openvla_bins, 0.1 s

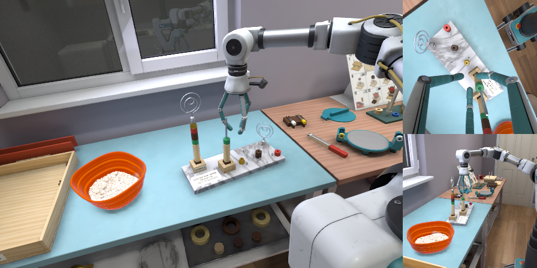R 130 -21 844, 8 84 53, -71 42 -56, 33, tips 0 -22 199, 20 12 199, -20 11 199. Base. Camera 637, -8 -84 -53

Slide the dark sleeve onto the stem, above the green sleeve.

143 135 140 126 107 114 52 128 128 128 128 128 128 128 128 128 128 128 128
